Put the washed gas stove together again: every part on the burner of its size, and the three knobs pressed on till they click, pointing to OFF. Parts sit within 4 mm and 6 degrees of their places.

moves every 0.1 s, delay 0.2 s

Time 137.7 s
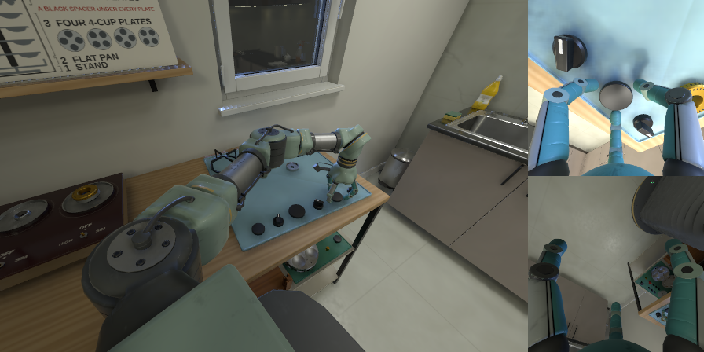C540 R611565217500600500437500577142t500418647i571541647m429541647e616531152 L567635379500600499473501596058t500537647i532482647m468481646e500568357 E550540

Li499501500m501501500
Lt500493498i491506497m510506497
Lt500487496i483510494m518510494
Lt500486495i482510493m518510493
hold
Lm516509494
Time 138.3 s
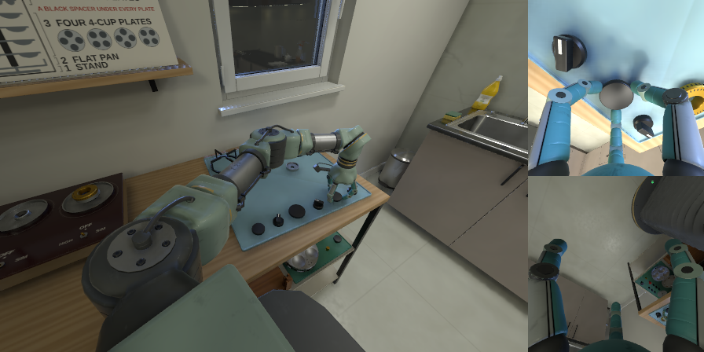C540 R611565217500600500437500577142t500418647i571541647m429541647e616531152 L567635379500600499473501596046t500532646i527485646m473485646e500569357 E550540

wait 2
L499494500
L498488500
L493477499
L485468499
L467463498
L449463498500499501500
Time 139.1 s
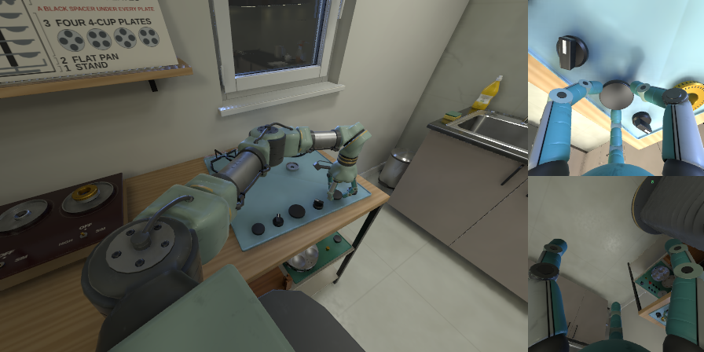C540 R611565217500600500437500577142t500418647i571541647m429541647e616531152 L566632379500600499473501596046t500532646i526485646m473485646e499567357 E550540

L429470497500497501500
L416477497501496501500
L408485496501494501500
L405489496501492501500
L404491495501490502500
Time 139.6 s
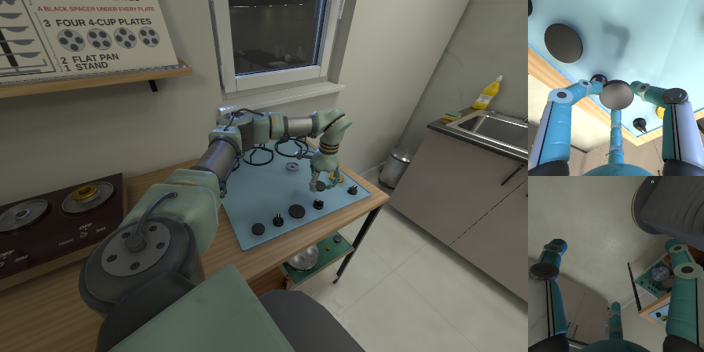C540 R611565217500600500437500577142t500418647i571541647m429541647e616531152 L545621378499600500470499595046t500532646i526485646m473485646e480560363 E550540

L404492495501489503500
L404492495501488503500
L404492496502487503500
L404492496502485502500
L404493495502484502500
